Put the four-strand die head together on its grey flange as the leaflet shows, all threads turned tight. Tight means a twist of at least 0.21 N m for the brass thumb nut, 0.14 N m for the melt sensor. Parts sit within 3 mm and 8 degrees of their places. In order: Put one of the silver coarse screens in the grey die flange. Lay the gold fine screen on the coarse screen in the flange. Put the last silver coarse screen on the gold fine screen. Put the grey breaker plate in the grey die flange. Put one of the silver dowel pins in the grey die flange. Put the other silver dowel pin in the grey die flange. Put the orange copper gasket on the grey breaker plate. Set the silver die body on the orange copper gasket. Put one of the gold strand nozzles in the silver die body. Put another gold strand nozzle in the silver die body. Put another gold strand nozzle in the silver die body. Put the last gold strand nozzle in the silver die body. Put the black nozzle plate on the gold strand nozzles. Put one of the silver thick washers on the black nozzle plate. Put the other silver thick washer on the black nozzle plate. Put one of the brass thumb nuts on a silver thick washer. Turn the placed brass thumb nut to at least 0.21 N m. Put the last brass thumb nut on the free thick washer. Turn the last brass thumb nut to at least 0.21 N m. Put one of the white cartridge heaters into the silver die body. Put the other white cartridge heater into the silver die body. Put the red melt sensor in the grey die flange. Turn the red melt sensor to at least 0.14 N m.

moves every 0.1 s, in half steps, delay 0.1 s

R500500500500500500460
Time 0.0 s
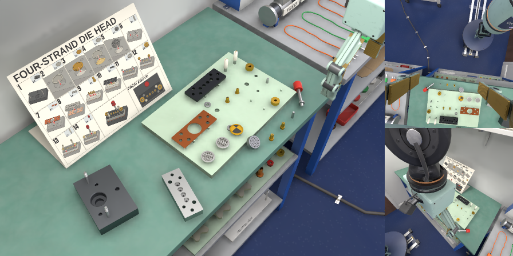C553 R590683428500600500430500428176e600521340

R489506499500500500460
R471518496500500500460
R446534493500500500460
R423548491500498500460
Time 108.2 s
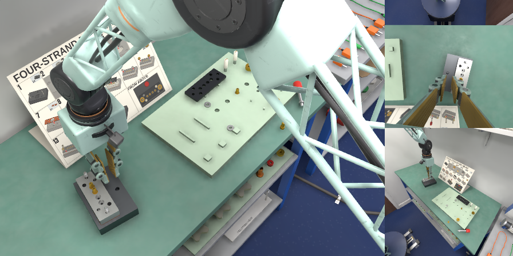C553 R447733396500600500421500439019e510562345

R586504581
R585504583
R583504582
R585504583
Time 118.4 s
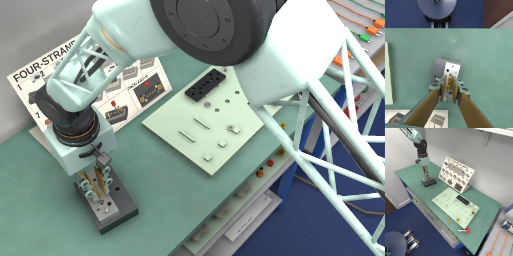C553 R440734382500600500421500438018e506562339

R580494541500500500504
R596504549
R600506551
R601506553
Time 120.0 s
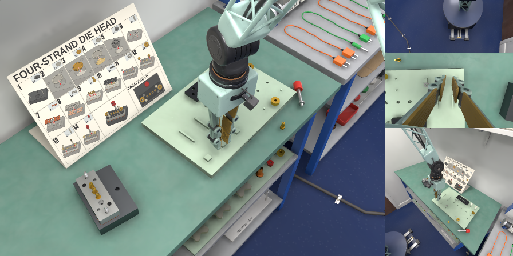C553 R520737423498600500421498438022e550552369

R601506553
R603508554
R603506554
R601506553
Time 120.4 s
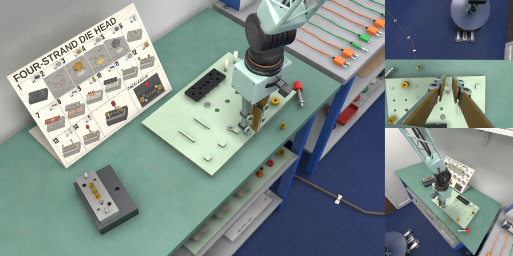C553 R541738434498600499421498438022e564553377

R599506552
R592508549
R580512541
R556518530
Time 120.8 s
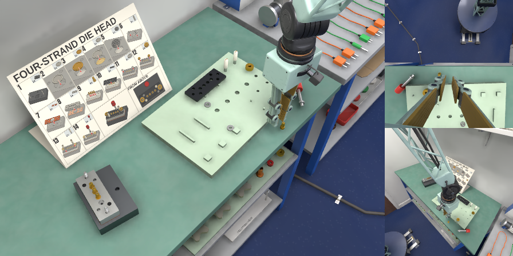C553 R561740445498600499421498438022e577555383

R535520519
R516518509
R505512503502500496500
R502508501
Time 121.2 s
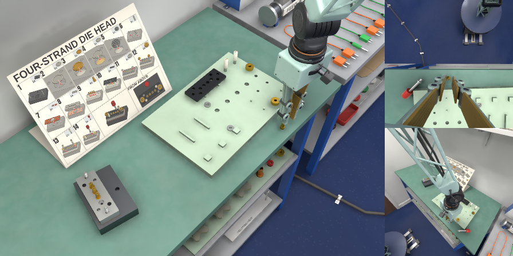C553 R568743448499600500421499438022e582558388

R500506500
hold
hold
hold
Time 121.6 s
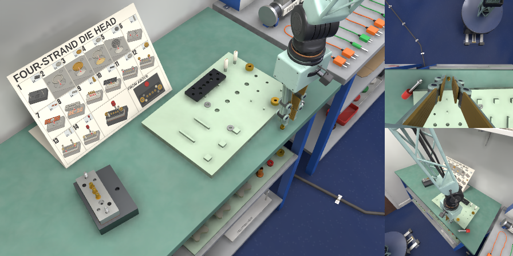C553 R568744448500600500421500438022e581559388

R500514500
R500528500
R500536500
R500530500
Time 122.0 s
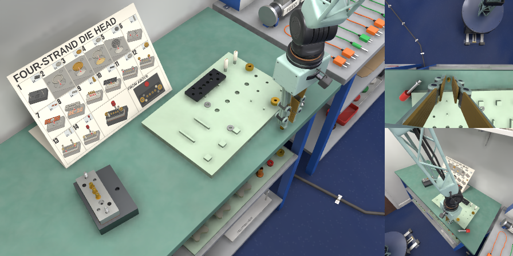C553 R568748448500600500421500438022e581561390

R500520500
R500514500
R500508500
R500506500
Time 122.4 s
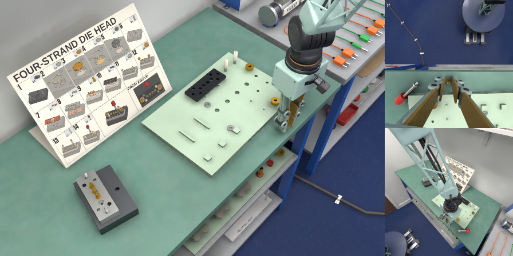C553 R568752448500600500421500438022e580564393

hold
hold
R500498500500500500478
hold
R500500500
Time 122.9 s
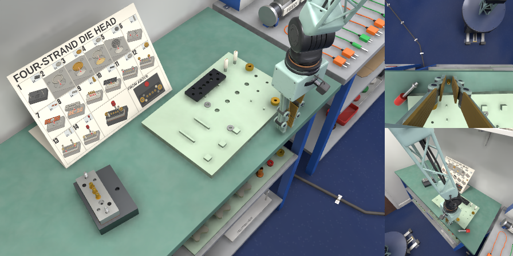C553 R568753448500600500421500438022e580564393

hold
hold
hold
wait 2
R496482498
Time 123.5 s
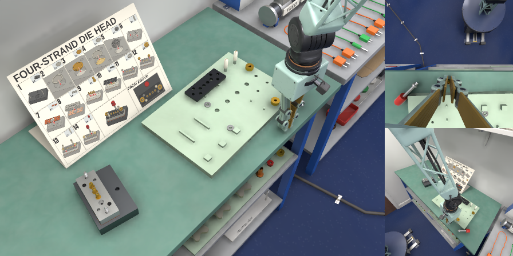C553 R568753448500600500421500438008e580564393

R490462493
R465452480
R436458466
R414470454
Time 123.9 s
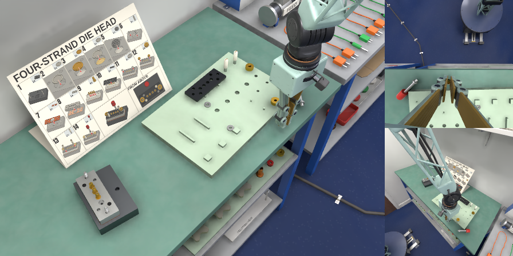C553 R563746445500600501421500438009e579560389

R402478446
R398486444
R396486443
R399486442
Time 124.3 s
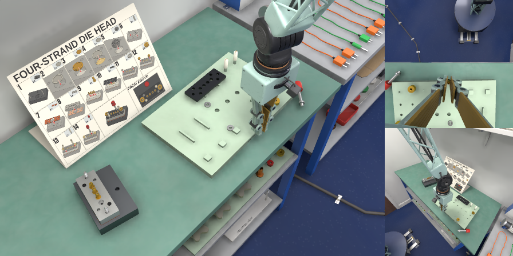C553 R543741435501600501421502438009e566555380

R399486442
R399486442
R398486444
R396486443
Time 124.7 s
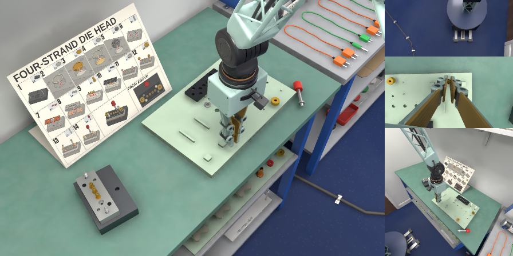C553 R522738423502600501421502438009e553552371

R396486443
R396488443
R399488442
R396486443
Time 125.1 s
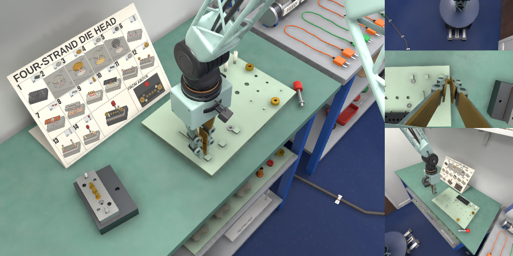C553 R501735411502600501421502438009e540551361

R396486443
R396486443
R398488444
R398488444
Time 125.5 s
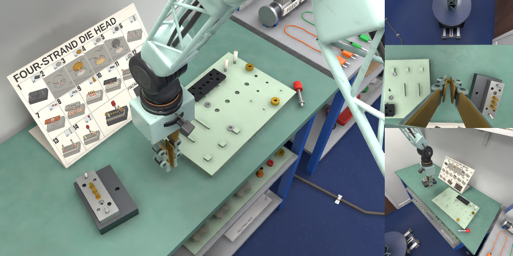C553 R480732399502600501421502438009e529551352

R396488443
R396486443
R398486444
R403490447
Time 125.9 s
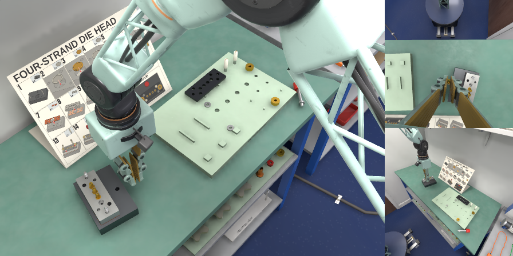C553 R459729388502600501421502438009e518553342

R414496454
R437504464
R459512479
R480516491
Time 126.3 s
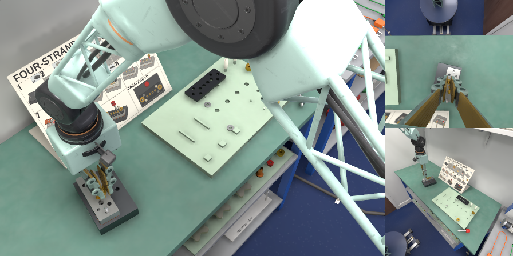C553 R443729379502600501421502438009e509557335

R492512498
R500508500
R500506500
hold
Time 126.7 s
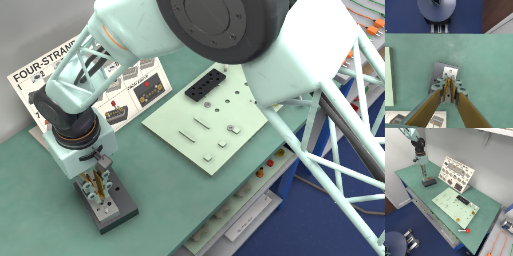C553 R441731378500600500421500438009e507558336

hold
hold
R500516500
R500532500
R500536500
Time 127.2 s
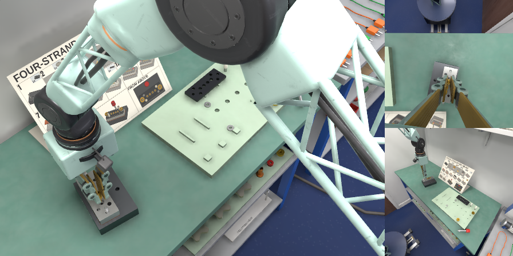C553 R441732378500600500421500438009e507559336

R500524500
R500514500
R500510500
R500506500
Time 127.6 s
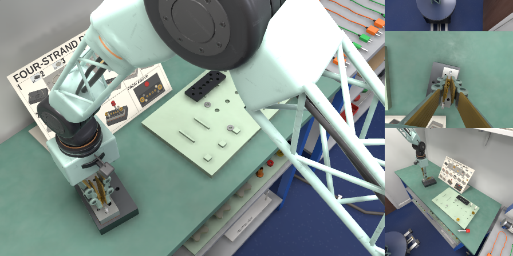C553 R441738378500600500421500438009e504562337

hold
hold
R500502500
R500506500
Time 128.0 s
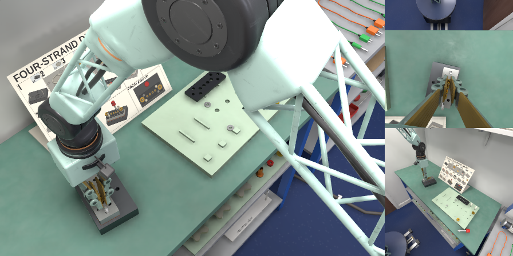C553 R441739378500600500421500438009e504563338

R500508500
R500506500500500500510
R500502500500500500509
hold
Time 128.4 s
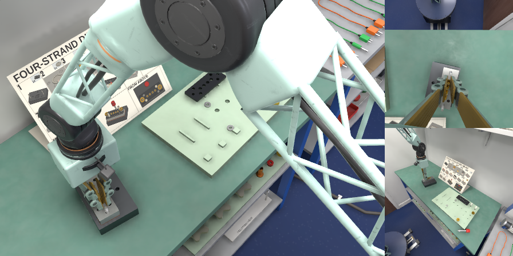C553 R441740378500600500421500438011e503563338

hold
hold
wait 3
R502480501
R504460506
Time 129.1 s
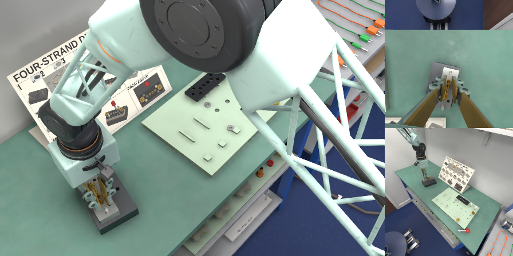C553 R441740378500600500421500438018e503564338

R516452523500506500500
R527462546500516500500
R543480573500526500500
R556492590500532500540
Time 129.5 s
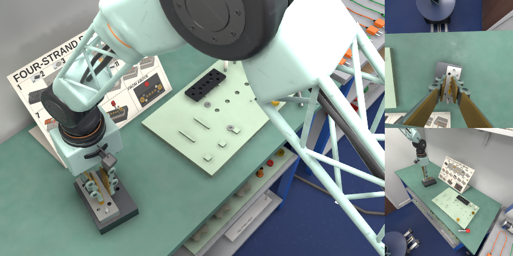C553 R444732383500600500418500442018e509559338

R562504599498536499540
R562506599500538500540
R561508601501538498535
R561508601503536499500
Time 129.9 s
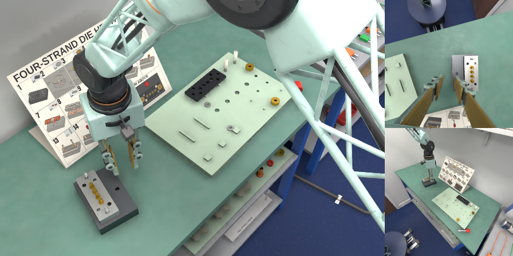C553 R456732402499600499407499464045e517560350

R561508601503536499500
R562508599503536499500
R561508601503538497500
R564508600503538497500
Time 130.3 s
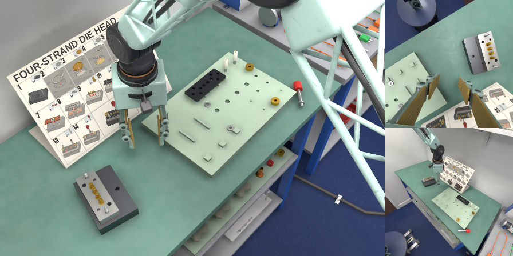C553 R469733422499600499401499490066e524563363

R562506599503536499500
R561506601503536499500
R562508599503536499500
R561508601504538500500
